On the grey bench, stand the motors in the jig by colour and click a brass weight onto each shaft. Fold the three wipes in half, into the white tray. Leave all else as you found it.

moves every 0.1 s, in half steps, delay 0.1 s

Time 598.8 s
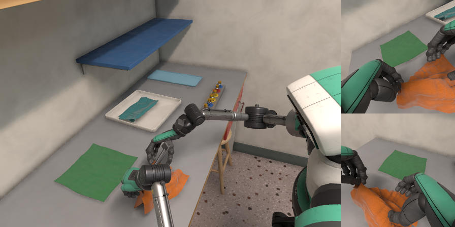C534 R481659406483586452406501535049t515515624i521579625m504580625r487580621l473583609e583652460 L469661382512596525590500455000t514448619i522441625m504444625r488448622l472446609e510642281

R490504473482500507500l500499500
R493504480488500505500t500506500i500497500l500499500
R495502488t500501500i500499500
R498500496496502502500
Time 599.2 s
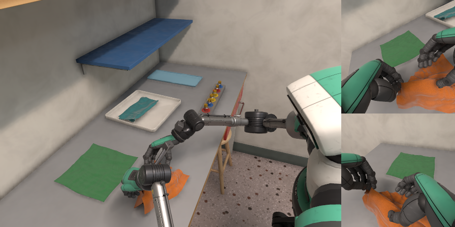C534 R479660401480579443406501534044t515518624i521577625m504577625r487578621l473580609e583655458 L469661382512596525590500455000t514448619i522441625m504444625r488448622l472446609e510642281

R500500498i500501500
R502500500500500500500t500498500
Rt500499500
hold
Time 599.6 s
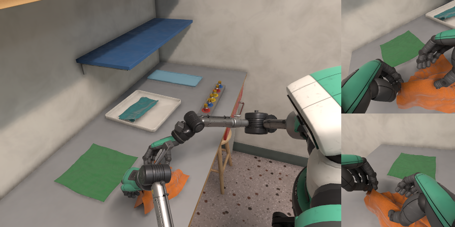C534 R479660401479579442406501535045t515517624i521577625m504577625r487578621l473580609e583655458 L469661382512596525590500455000t514448619i522441625m504444625r488448622l472446609e510642281

R500504496t500503500i500498500r500498500l500499500
R495510492t501510499i500495500m500498500
R493518486t500503500i500498500m500499500r500497500l500498500
R493522484t501514497i500492498m500495499
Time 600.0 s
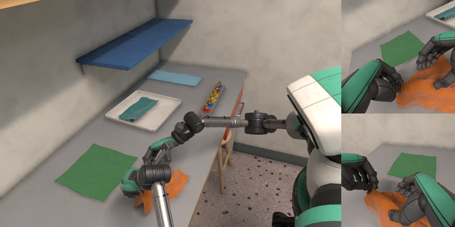C534 R478661400479579442406501535038t516522624i521574625m504576625r488577622l473579609e582656457 L469661382512596525590500455000t514448619i522441625m504444625r488448622l472446609e510642281

R493522484t499497500i499500500m500498500r500498500l500498500
R493520488i500501500
R495514490t499493502i500503501m500500501r500499500l500498500
R497510492t500497501l500499500
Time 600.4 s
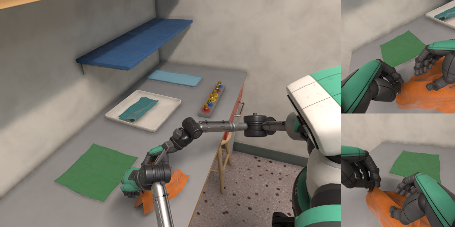C534 R477666397479579442406501535037t515522624i521573625m504574625r488574622l472577609e582657455 L469661382512596525590500455000t514448619i522441625m504444625r488448622l472446609e510642281

R498506496m500499500
hold
hold
hold
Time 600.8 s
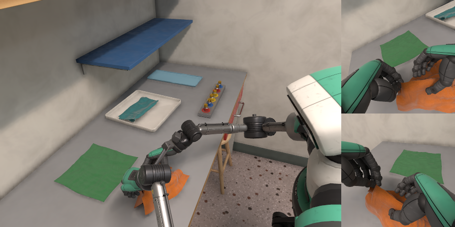C534 R476667396479579442406501535038t515520624i521573625m504573625r488574622l472576609e582658455 L469661382512596525590500455000t514448619i522441625m504444625r488448622l472446609e510642281

hold
hold
R502498500
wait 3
R500502498t500505500i500495500m500495500r500495500l500495500
R500504496
Rt500505500i500495500m500495500r500495500l500495500
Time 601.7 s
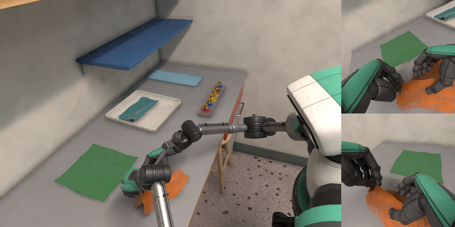C534 R476667396479579442406501535031t515523624i521570625m504570625r488571622l472572609e582658455 L469661382512596525590500455000t514448619i522441625m504444625r488448622l472446609e510642281

Rt500504500i500495500m500495500r500495500l500495500
Rt500504500i500495500m500495500r500495500l500495500
Rt500504500i500495500m500495500r500495500l500495500
Rt500505500i500495500m500495500r500495500l500495500
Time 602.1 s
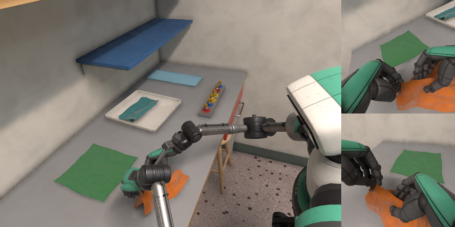C534 R476667396479579442406501535021t515528624i521564625m504564625r488565622l472567609e582658455 L469661382512596525590500455000t514448619i522441625m504444625r488448622l472446609e510642281

Rt500505500i500495500m500495500r500495500l500495500
Rt500504500i500495500m500495500r500495500l500495500
Rt500505500i500495500m500495500r500495500l500495500
Rt500505500i500495500m500495500r500495500l500495500
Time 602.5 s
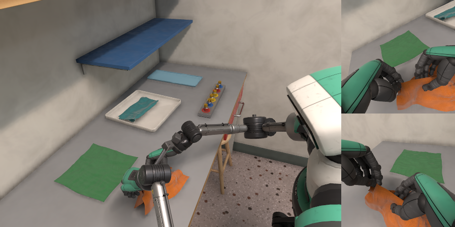C534 R476667396479579442406501535010t515533625i521558626m504558625r488559622l472560609e582658455 L469661382512596525590500455000t514448619i522441625m504444625r488448622l472446609e510642281

Rt500505500i500494500m500495500r500495500l501495500
Rt500505500i500494500m500495500r500495500l501495500
Rt500505500i500494500m500495500r500495500l500495500
Rt500505500i500494499m500494500r500495500l500495500
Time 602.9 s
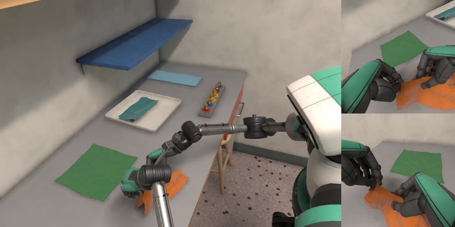C534 R476667396479579442406501535000t515538625i521553626m504552626r487552622l472554609e582658455 L469661382512596525590500455000t514448619i522441625m504444625r488448622l472446609e510642281

Rt500507499i500494498m500494499r500495500l500495500
Rt500507499i500496499m500498499r500496500
Rt500508497i499495498
Rt500507498i499494498m500499499
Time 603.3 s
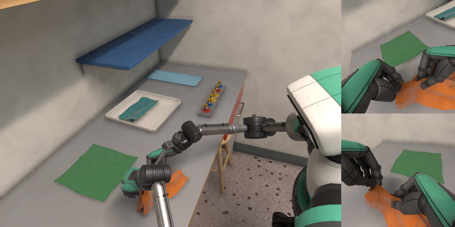C534 R476667396479579442406501535000t515539626i522552626m504550626r487547622l472549609e582658455 L469661382512596525590500455000t514448619i522441625m504444625r488448622l472446609e510642281

hold
Rt500507498
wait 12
R502498504502500500500
R503496508504500498500
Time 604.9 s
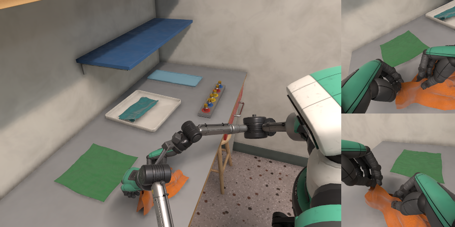C534 R476667396479579443406501535000t515538626i521551626m504550626r487547622l472549609e582658455 L469661382512596525590500455000t514448619i522441625m504444625r488448622l472446609e510642281

R505494512508500497500
R507494516510500495500
R507494518512500495500
R507494520512500495500
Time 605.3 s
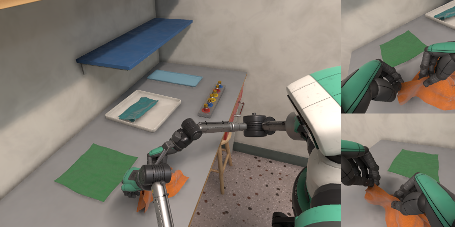C534 R477666399481583447406501535000t516538626i521552626m504550626r487547622l472549609e581656456 L470661382512596525589500455000t515448619i522441625m504444625r488448622l472446609e510642282

R507496520512500495500
R507496522512500495500e499482512
R507496520512500495500
R507498520510500495500
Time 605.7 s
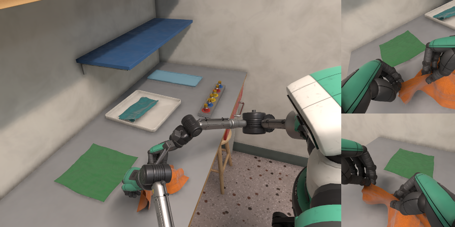C534 R479665402483587454406500535000t519537626i522553626m504550626r487547622l472549609e580653457 L470661383512596525589500455000t515448619i522441626m504444625r488448622l472446609e510642282

R505498516508500497500
R505500512506500498500
hold
hold
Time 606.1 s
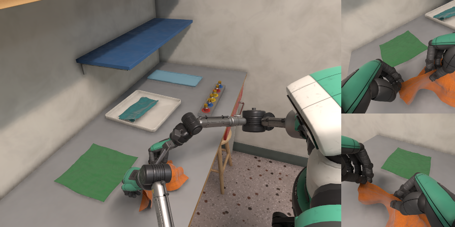C534 R479665404485589457406501535000t518538626i521552626m504550626r487547622l472549609e580652458 L470661383512596525589500455000t515448619i522441626m504444625r488448622l472446609e510642282

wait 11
R500500500
R498500498t497506498i499495498m500500499r500501500l500501500
Rt497503498i500499499m500503499r500505500l499505500
Rt497500499i500503500m500506500r500509500l500508500
R502504506i500503499r500508500l500507500
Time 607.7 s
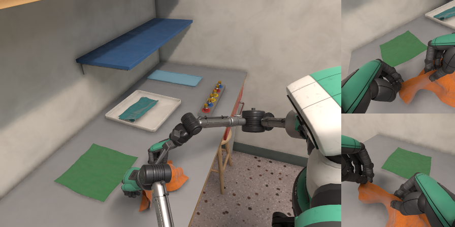C534 R479665403485589457406501535000t517538625i521553626m504552625r487550622l472552609e579652458 L470661382512596525589500455000t515448619i522441625m504444625r488448622l472446609e510642282

R505506510t498499499m501504500l500505500
R507510512
R507510514l500501500
R507512516
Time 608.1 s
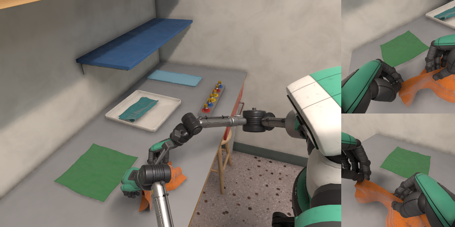C534 R480667405485589457406501535004t515538624i521556625m504557625r487556622l472558609e582652459 L469661382512596525590500455000t515448619i522441625m504444625r488448622l472446609e510642281

R507512518m500499500
R509514517m499500500r500499500l500499500
R509512515t500502500i500499500r500495500l500495500
R507508512
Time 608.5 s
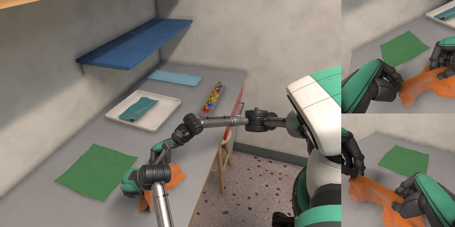C534 R481669409485589457406501535004t515537624i521556625m504556625r487556622l472558609e585653460 L469661382512596525590500455000t515448619i522441625m504444625r488448622l472446609e510642281

R505506508
Ri500498500m500499500r500498500l501498500
Rt500501500
Rr500499500
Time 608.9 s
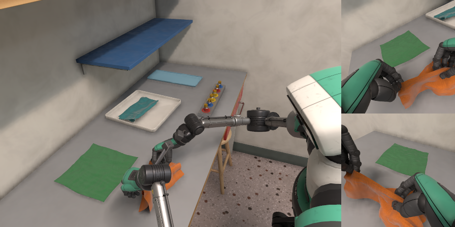C534 R482671410485589457406501535002t515539624i521555626m504556625r487551622l472553609e586654461 L469661382512596525590500455000t515448619i522441625m504444625r488448622l472446609e510642281

Rm500499500r500499500l500499500
Rr500499500l500499500
R500500502r500499500
R502502506l500499500
R505504510502500500500
R507504514504500500500
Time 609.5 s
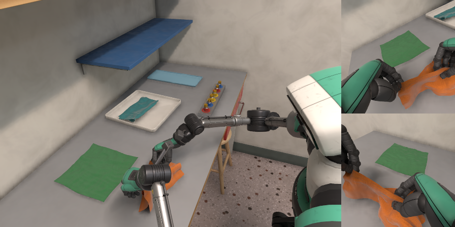C534 R482671411485589458406501535001t515539624i521555626m504555625r487550622l473551609e587654461 L469661382512596525589500455000t515448619i522441625m504444625r488448622l472446609e510642281

R507506516504500498500
R509508517504500498500
R509508517504500498500
R509506517506500498500
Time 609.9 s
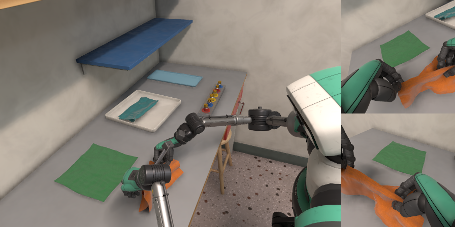C534 R484673414486591460406501535001t515539624i521554626m504555625r487550622l473551609e588653462 L469661382512596525590500455000t515448619i522441625m504444625r488448622l472446609e510642281

R507504516r500499500
R505504512504500500500
R505504510
R502504506502500500500
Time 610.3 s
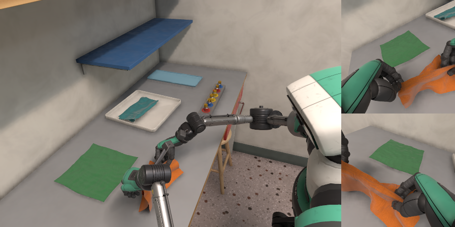C534 R485674417486592463406500535001t515539624i521554626m504555625r487549622l473551609e590653463 L469661382512596525590500455000t515448619i522441625m504444625r488448622l472446609e510642281

R502500504
hold
hold
R500500500
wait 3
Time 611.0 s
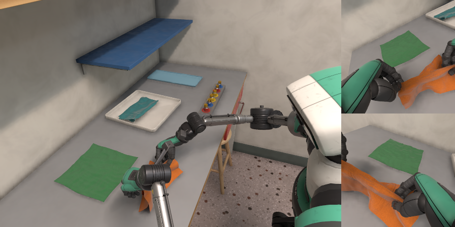C534 R485674418487592463406500535001t515539624i521554626m504555625r487549622l473551609e590653463 L469661382512596525590500455000t515448619i522441625m504444625r488448622l472446609e510642281

Rr500501500l500501500
R498498502t500499500i500501500m500501500r500504500l500504500
R496498502t500495500i500505500m500505500r500509500l499509500
R494498504502500500500t500497500i500503500m500502500l500507500
R494500504504500498500t500493500i500508500m500507500r500509499l500508500
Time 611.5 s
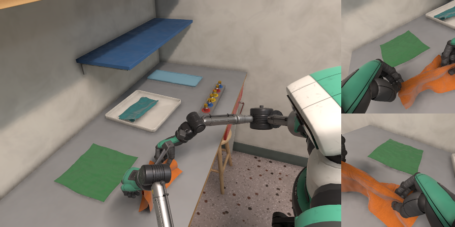C534 R484674418487592463406500535007t515536624i521558626m504558625r487556622l472558609e589653463 L469661382512596525590500455000t515448619i522441625m504444625r488448622l472446609e510642281

R494500506506500498500t500498500i500502500m500502500r500505500
R494498506506500498500t500493500i500507500m500507500r500508500l500509500
R495498508508500497500t500498500i500502500m500502500r500503500l500504500
R495500510510500497500t500493500i500507500m500507500r500507500l500507500
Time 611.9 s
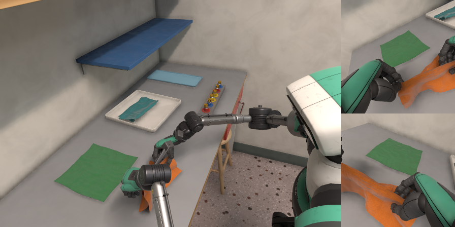C534 R483674420488594467406500535018t515530624i521564626m504564625r487564622l472567609e588652463 L469661382512596525590500455000t515448619i522441625m504444625r488448622l472446609e510642281

R495502510510500495500t500498500i500502500m500502500r500502500l500501500
R495504510510500495500t500493500i500507500m500506500r500507500l500506500
R493504510510500495500t500498500i500502500m500501500r500502500l500502500
R493506510510500497500t500493500i500506500m500506500r500507500l500507500
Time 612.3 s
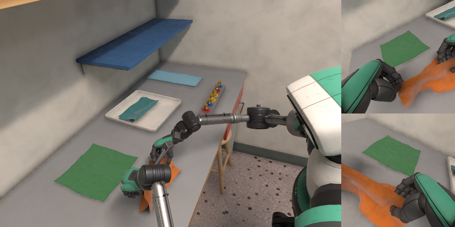C534 R482675422491596474406501535029t515525624i521569626m504569625r487570622l472571609e585651462 L469661382512596525590500455000t515448619i522441625m504444625r488448622l472446609e510642281

R495508508510500497500t500498500i500501500m500502500r500502500l500502500
R497510510510500497500t500493500i500506500m500507500r500507500l500507500
R495508508508500497500t500498500i500502500m501502500r500501500l500501500
R495506508506500498500t500493500i500507500m501507500r500506500l500506500e492490501
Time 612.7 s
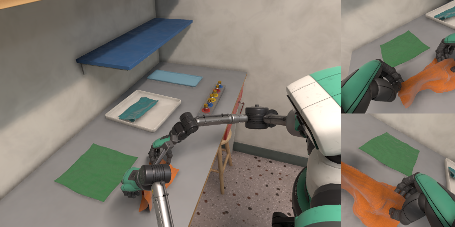C534 R481677424493598480406500535039t515520624i521574626m504574625r487575622l472577609e584650461 L469661382512596525590500455000t515448619i522441625m504444625r488448622l472446609e510642281

R496506506506500498500t500494500m500505500r500505500l500505500
R496504506
R498504502504500498500
hold
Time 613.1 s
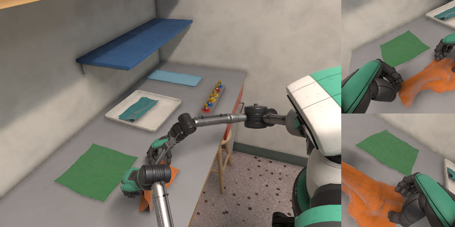C534 R480678426494598483406501535049t515514624i522578626m504579625r487580622l472582610e582649461 L469661382512596525590500455000t515448619i522441625m504444625r488448622l472446609e510642281

R500500500
hold
hold
R500498500499500492500t500501500r500499500
R498496500499500482500t501500500r501500500
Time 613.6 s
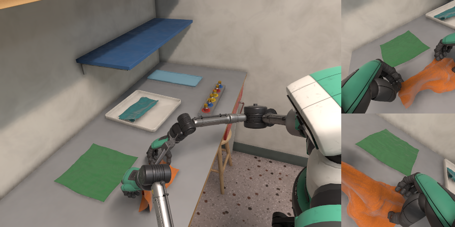C534 R480678426496599484406502535049t515514624i522579626m504579625r487580622l472582610e582648461 L469661382512596525590500455000t515448619i522441625m504444625r488448622l472446609e510642281

R492496501494500474500r501500500
R486500501490500471500r500499500
R486502501486500469500r499500500
R486502501486500471500t500501500m500499500l500499500
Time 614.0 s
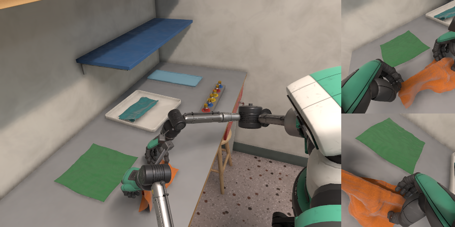C534 R478678425516596478409523534049t516514624i522579626m504579625r488579622l472582610e573645456 L469661382512596525590500455000t515448619i522441625m504444625r488448622l472446609e510642281

R488502501488500475500
R492502499493500480500t499502500i499498500m500498500r500498500l500498500
R500502494495500486500t500509499i499495499r500493500l500494500
R505502492495500490500t500502500i500497500m500498500r500498500l500499500
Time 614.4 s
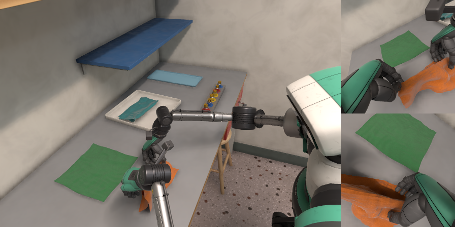C534 R477679425531591472414539532045t515517624i521577625m504577625r487577622l472579610e566642450 L469661382512596525590500455000t515448619i522441625m504444625r488448622l472446609e510642281

R512500493495500492500t500507499i500496499m500497499r500495500l500495500
R514498493498500494500t501520496i500489498m500493499r500495500l500495500
R516496493500500496500t500503500i500496500m500496500r500496500l501496500
R516494493t500500501i500498501m500496501r500496500l501496500
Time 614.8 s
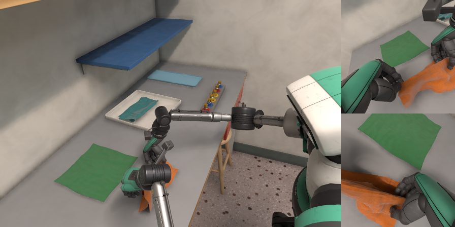C534 R480679423535589471415543531023t516532622i521568624m504572625r487571622l472573610e566642450 L469661382512596525590500455000t515448619i522441625m504444625r488448622l472446609e510642281

R512494495i500501501m500496500
R508494497498500498500t501517496i500491498m500496499r500496500l500496500
Rt504538484i499480494m501490497r500496500l500496500
Rt505542479i499477492m501489496r500496500l500496500
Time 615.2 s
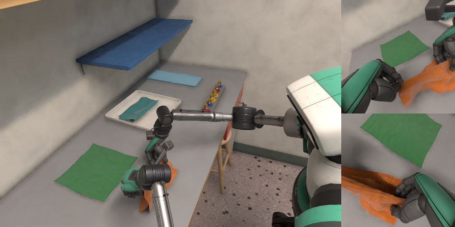C534 R482678423536589470416544531006t516542620i521560623m504567624r487567622l473569610e567642451 L469661382512596525590500455000t515448619i522441625m504444625r488448622l472446609e510642281

Rt503522489i500487495m500492497r500496500l500496500
Rt502509496i500491497m500496499r500495500l500495500
Rt501503500i500494499m500497500
Rt500495503i500497500m500499501r500497500l500497500
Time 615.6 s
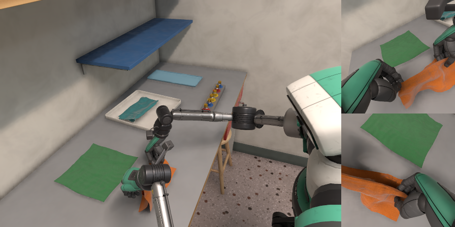C534 R482678423536588470416544531000t516548618i521560624m504563623r487562622l473564610e567642451 L469661382512596525590500455000t515448619i522441625m504444625r488448622l472446609e510642281

Rt500493504i500498500r500498500l500498500
Ri500498500r500497500l500497500
Rt499495503i500500501m500500501
Rt499495502i500501501
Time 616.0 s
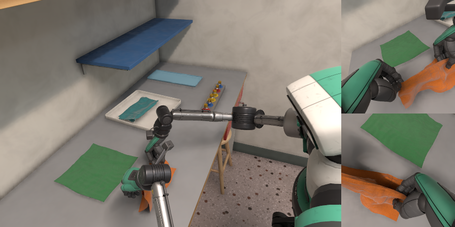C534 R482678423536588470416544531004t516541622i521559624m504562624r487559622l473561610e567642451 L469661382512596525590500455000t515448619i522441625m504444625r488448622l472446609e510642281

Rr500499500
Rm500499500r500498500l500498500
Rt500498501
Rt500498501
Ri500501500
hold
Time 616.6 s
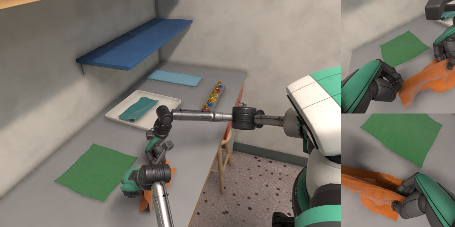C534 R482678423536588470416544531010t515536624i521560625m504562625r487556622l473558610e567642451 L469661382512596525590500455000t515448619i522441625m504444625r488448622l472446609e510642281

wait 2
R504498498 L502500500498500500500
R508498495502502502500 L506500498
R516498493 L510500497
R521498491502502502500 L512500495498500502500
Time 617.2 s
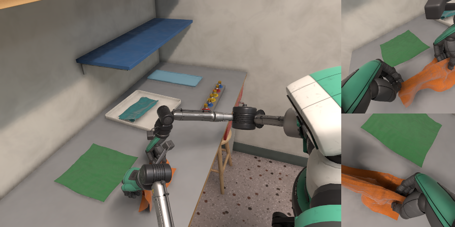C534 R483678422534589471416543532010t515536624i521560625m504562625r487556622l473558610e568643452 L470661382512596524589500455000t515448619i522441625m504444625r488448622l472446609e510642281

R525498488500504502500 L516500493
R529498488500504504500 L518502493496500502500
R531498488500504504500t500499500 L520502493e501492490
R531498488502504504500 L518502493496500502500
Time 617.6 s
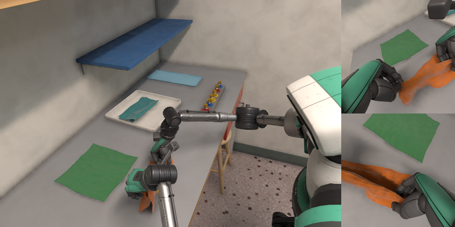C534 R489677420531590470415541534010t515536624i521561625m504562625r487556622l473558610e573646455 L473661381511597522589500455000t515448619i522441625m504444625r488448622l472446609e511641280

R531496486502504502500 L517500491496500502500
R531498486502504502500e521502517 L520502493
R527496488500504504500 L518502493496500500500
R523498490 L514502495
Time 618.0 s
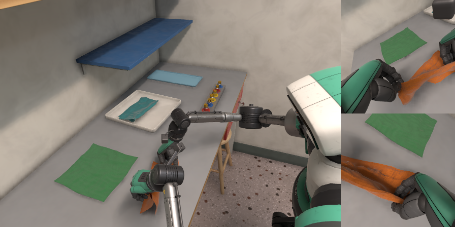C534 R494677417528591470415538538011t515535624i521561625m504562625r487556622l473558610e577647459 L477662379510597520590500455000t515448619i522441625m504444625r488448622l472446609e511641278

R518498493500502502500 L510500495
R512500493 L508500497498500500500
hold
L502498500
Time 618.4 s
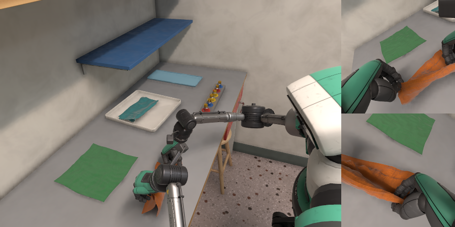C534 R497677416526592470415537539011t515535624i521561625m504562625r487556622l473558610e579647460 L479662378510598519590500456000t515448619i522441625m504444625r488448622l472446609e511641278

hold
R500498500
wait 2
R500498500505500508500r500501500l500501500
R498496500507500516500t500497500i500502500m500501500r500505500l500505500
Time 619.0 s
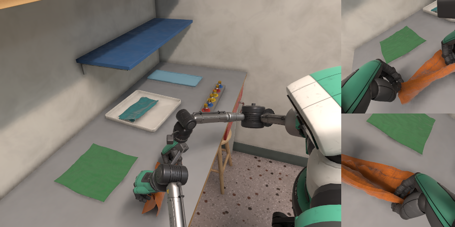C534 R497677416525592471415535539011t515535624i521561625m504562625r487557622l473558610e579647460 L478662378510598519590500455000t515448619i522441625m504444625r488448622l472446609e511641278

R498494502509500519500t500495500i500503500m500502500r500507500l500507500
R496494502507500518500
R496498502507500516500t500494500i500504500m500504500r500506500l500507500
R494498502505500514500t500497500m500502500l500504500
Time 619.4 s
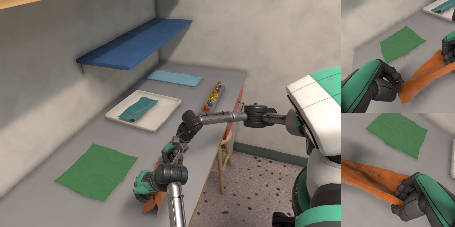C534 R495676417513596476411522540019t515530624i521564625m504564625r487564622l472566610e583648462 L479662378510598519590500455000t515448619i522441625m504444625r488448622l472446609e511641278

R494498502505500510500t500494500i500506500m500505500r500506500l500506500
R494498502503500508500t500497500i500502500m500502500r500503500l500502500
R494502502t500493500i500506500m500506500r500506500l500506500
R494502504500500498500t500497500i500502500m500503500r500502500l500503500
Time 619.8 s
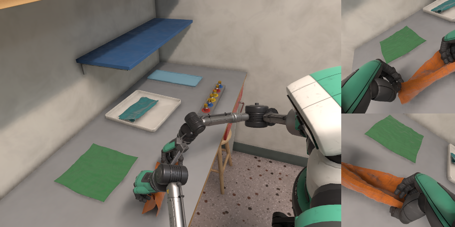C534 R494676418508597478410516541029t515525624i521569625m504568625r487569622l472571610e584649462 L479662378510598519590500455000t515448619i522441625m504444625r488448622l472446609e511641278

R492502503497500492500t500494500i500506500m500506500r500506500l500506500
R492502503495500490500t500498500i500502500m500503500r500502500l500502500
R494502502495500488500t500495500i500505500m500505500r500505500l500505500
R496502502495500488500
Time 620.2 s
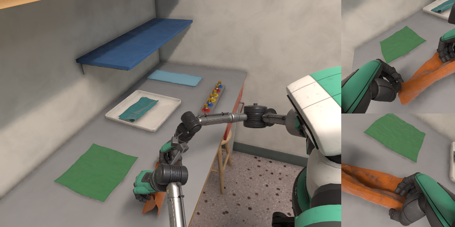C534 R493677418514596476411523540038t515520624i521574625m504574625r487574622l472576610e581648461 L479662378510598519590500455000t515448619i522441625m504444625r488448622l472446609e511641278

R498502502495500490500
hold
R500500500
hold
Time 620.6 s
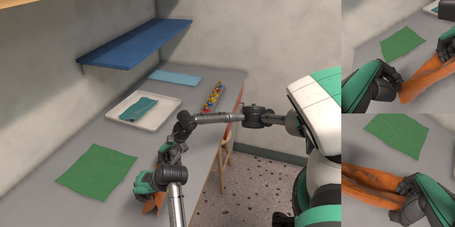C534 R492677418518595474412528540044t515517624i521576625m504576625r487577622l472579610e580648460 L479662378510598519590500455000t515448619i522441625m504444625r488448622l472446609e511641278

hold
R500498500497500492500t500505500i500496500m500496500r500495500l500497500
R500498500493500486500
R500496500493500484500m500496500r500495500
R504498498493500484500t500504500i500496500m500496500r500494500l500497500
R506498498495500488500m500496500l500497500
